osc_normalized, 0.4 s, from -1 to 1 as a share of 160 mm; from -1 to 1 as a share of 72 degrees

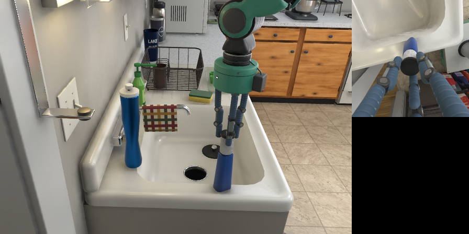R 355 558 181, 0 0 -100, 47 -88 0, 36. Camera -322 686 603, 88 1 -48, 2 -100 2

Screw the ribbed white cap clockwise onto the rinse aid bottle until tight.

[0.000, 0.000, -0.034, -0.002, 0.001, -0.089, 0.59]
